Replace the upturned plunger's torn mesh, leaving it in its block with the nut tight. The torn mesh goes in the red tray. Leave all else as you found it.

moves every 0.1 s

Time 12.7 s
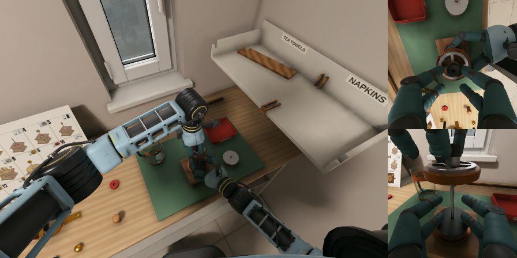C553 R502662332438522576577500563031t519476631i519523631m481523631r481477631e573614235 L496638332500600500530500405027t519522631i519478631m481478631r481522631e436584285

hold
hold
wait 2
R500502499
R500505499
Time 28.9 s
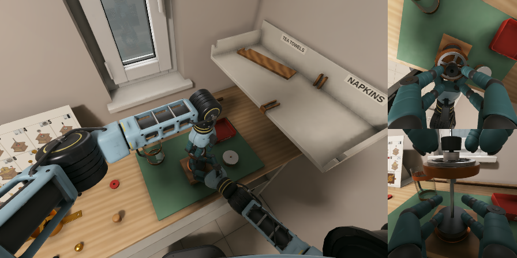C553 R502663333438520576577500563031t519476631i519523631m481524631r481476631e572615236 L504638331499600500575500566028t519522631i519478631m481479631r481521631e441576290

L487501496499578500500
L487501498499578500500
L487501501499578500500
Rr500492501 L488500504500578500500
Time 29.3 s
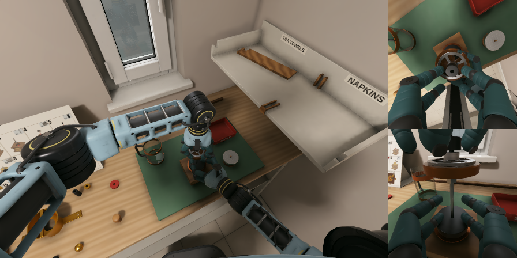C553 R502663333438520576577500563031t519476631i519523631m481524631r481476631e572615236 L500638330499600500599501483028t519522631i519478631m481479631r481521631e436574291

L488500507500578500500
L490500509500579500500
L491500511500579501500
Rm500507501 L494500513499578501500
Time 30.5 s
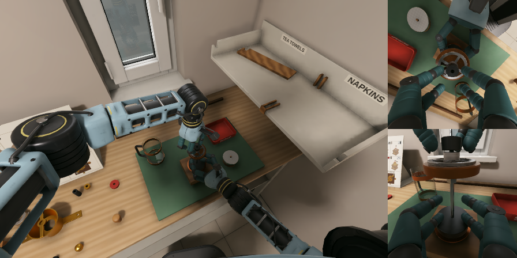C553 R502663333438520576577500563031t519476631i519523631m481524631r481476631e572615236 L497638337500600500447501415028t519522631i519478631m481479631r481521631e436567293

Rr500492502
Lt500489500i500511500m500510500r500490500
hold
Lt500498500i500502500m500502500r500498500
Lt500498498i500506497m500505497r500495497
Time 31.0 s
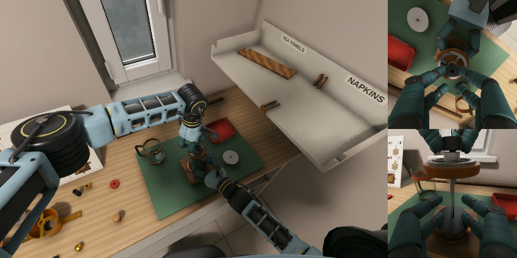C553 R502663333438520576577500563031t519476631i519523631m481524631r481476631e572615237 L497638337500600500447501415018t519517631i519483632m481485631r481515631e436567293

Lt500494496i500513494m500510495r500490495
L500501501t500491496i500516493m500514494r500486494
hold
Lt500491497i500515494
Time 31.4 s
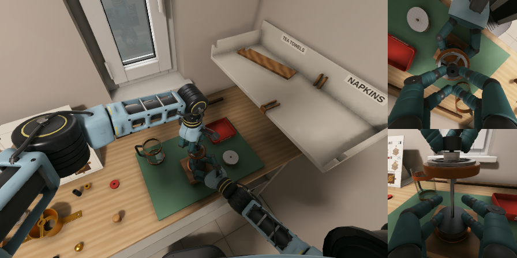C553 R502663333438520576577500563031t519476631i519523631m481524631r481476631e572614236 L497639337500600500447501415015t519516630i519485630m481494627r481506627e436567293

Rm500506501 L499500500500494500500
Rr500492501 L498500498500482500500e496506498
L497500495500465500500
L497500492500447500500
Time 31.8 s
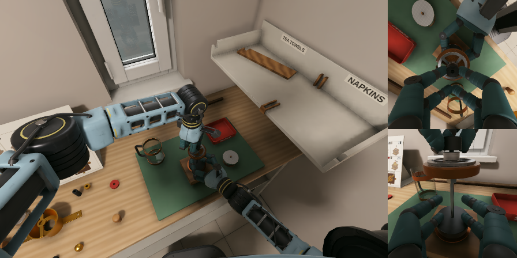C553 R502663333438520576577500564031t519476631i519523631m481524631r481476631e572614236 L496638336500600501468501405015t519516630i519485630m481494627r481506627e435568293

L498500490500434499500
L501500489500427499500
L503500489500424499500
L506500490500423500500
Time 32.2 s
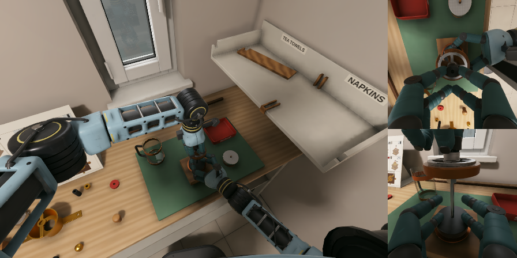C553 R502663333438520576577500563031t519476631i519523631m481524631r481476631e572614236 L497638333500600501537501407015t518516630i519485630m481494627r481506627e433571292

L508500492500423500500
L510500493500423500500
L511500496500423500500
L512500498500423500500
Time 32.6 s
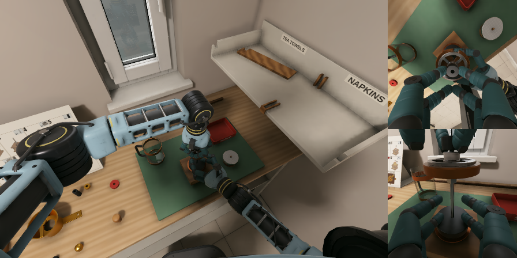C553 R502663333438520576577500563031t519476631i519523631m481524631r481476631e572614236 L500638330499600500598501479015t518516630i519485630m481494627r481506627e435573291

L512500501500423500500e514510496
L512500503500424500500e515511495
L511500506501424500500
L509500508501424500500
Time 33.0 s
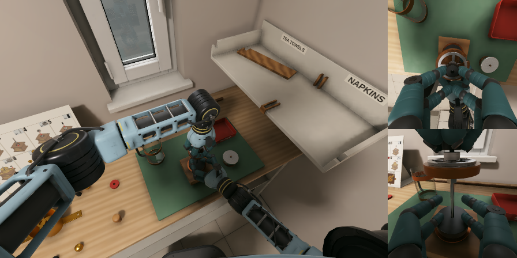C553 R502663333438520576577500563031t519476631i519523631m481524631r481476631e572614236 L504638331499600500579501561015t518516630i519484630m481494627r481506627e440576290

Rm500505502 L507500510501423500500
L505500512500423500500
Rr500492502 L503500513500423500500
L500500513500424500500
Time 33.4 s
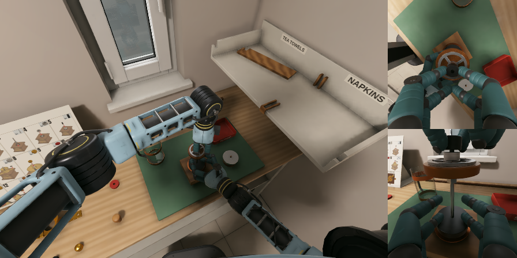C553 R502663333438520576577500563031t519476631i519523631m481524632r481476631e572614236 L505638335500600499504501600015t518516630i519484630m481494627r481506627e445578289

L497500512501424500500
L495500512501424500500
Rm500506501 L492500510501424500500e503508496
L490500509500423500500
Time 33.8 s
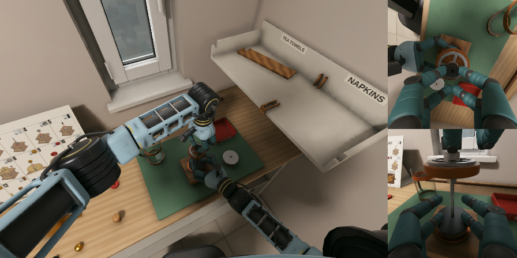C553 R502663333438520576577500563031t519476631i519523631m481524632r481476631e572615236 L504638338500600499426501568015t518516630i519485630m481494627r481506627e447579288

Rm500506500 L488500506500423500500
L488500504500423500500
Rr500493501 L488500502500430500500
L490500500500442500500
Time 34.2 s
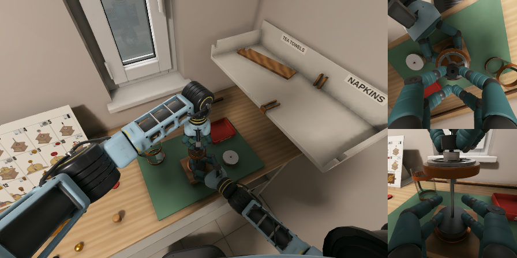C553 R502663333438520576577500564031t519476631i519523631m481524631r481476631e572614236 L500638339501600500400501490015t518516630i519485630m481494627r481506627e446582286

L493500500500459500500t500495499i500508498m500503499r500497499
Rm500505501 L496500500500477500500t500501500i500501500m500501500r500501500
Lt500502500i500498500m500498500r500502500
Lt500504500i500496500m500496500r500504500
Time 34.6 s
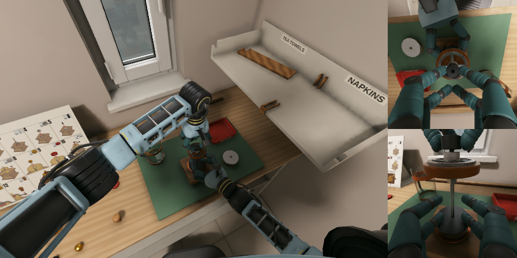C553 R502663333438520576577500564031t519476631i519523631m481524631r481476631e572614237 L499638339501600500407501464018t518518630i519483631m481493627r481508627e445584286

Lm500496500
hold
L499501500500500500500i500498500m500492502r500508502
Li500498500m500491503r500509503
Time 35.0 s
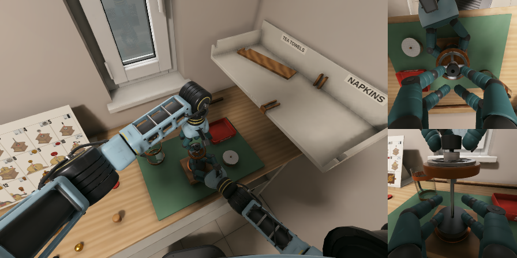C553 R502663333438520576577500564031t519476631i519523631m481524631r481476631e572615236 L499638339501600500407501463024t518521630i519480631m481487628r481513628e445584286

L501501501500511500500t500501501m500491503r500509503
L505500502500531500500m500493502r500507502
L508500502500552500500i500499500
L510500501500567500500r500503501
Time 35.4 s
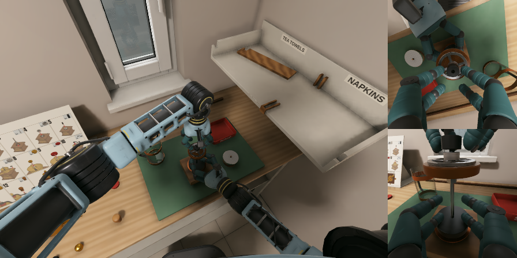C553 R502663333438520576577500563031t519476631i519523631m481524631r481476631e572615236 L501638339501600500400501499027t518522631i519479631m481479631r481520630e445583286

L511500499500574500500
L511500496500577500500e505492504
L509500494500578500500e504494504
L508501491499578500500e500496502
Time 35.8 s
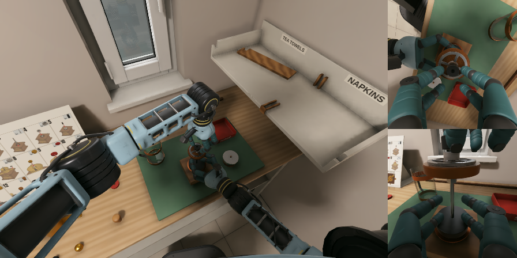C553 R502663333438520576577500563031t519476631i519523631m481524631r481476631e572614236 L504638338500600500435500576027t518522631i519478631m481479631r481522631e447580288

Rm500504502 L505500490499578500500e497496503
L502500489500578500500
L500500489500578500500
L497501488500579500500
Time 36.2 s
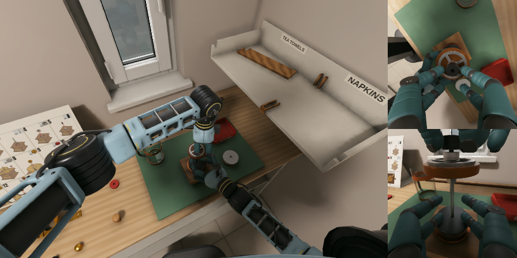C553 R502663333438520576577500563031t519476631i519523631m481523632r481476631e572614236 L505638334500600500518500598027t518522631i519478631m481479631r481522631e445578289

Rm500505501 L494501489500579500500
L492501490499578500500
Rr500494501 L490500493499578501500
L488500495499578501500
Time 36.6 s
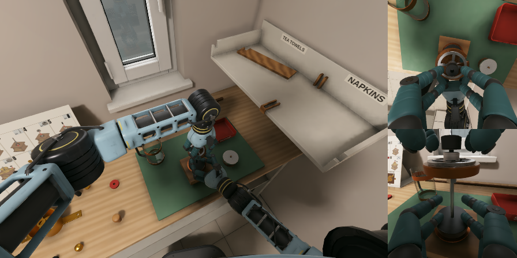C553 R502663333438520576577500563031t519476631i519523631m481524632r481476631e572614236 L503638331499600500588501548027t518522631i519478631m481479631r481522631e440576290

L487500498500578500500
Rm500505500 L487500500500578500500
L487500503499578500500e487494501
L487501505499578500500
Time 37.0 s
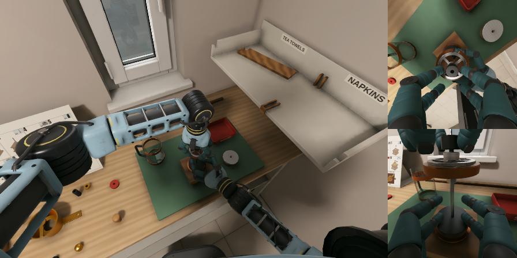C553 R502663333438520576577500563031t519476631i519523631m481524631r481476631e572614236 L500638330499600501596501473027t518522631i519478631m481479631r481522631e435573292

L489501508499579500500
L491501510500579500500
L493500512500578500500
L496500512500578500500
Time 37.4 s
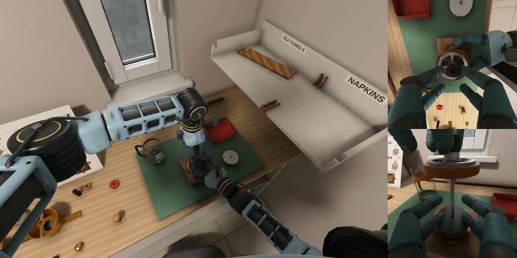C553 R502663333438520576577500563031t519476631i519523631m481524631r481476631e572614236 L496638333500600501529501404027t518522631i519478631m481479631r481522631e433570292

L498500513500576500500
L501500512500573500500
L502500510500558501500
L502500506500536500500
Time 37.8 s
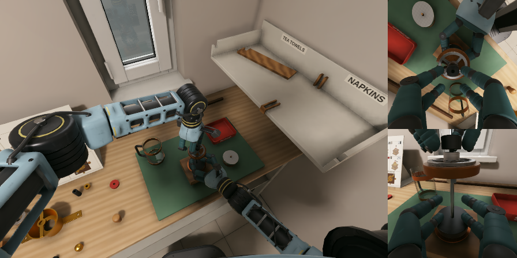C553 R502663333438520576577500563031t519476631i519523631m481524631r481476631e572614236 L497638337501600501454501411027t518522631i519478631m481479631r481522631e435568293

L501500503500517500500
Rr500494501
hold
hold
Rm500504501 L499501500t500494500i500506500m500505501r500494500
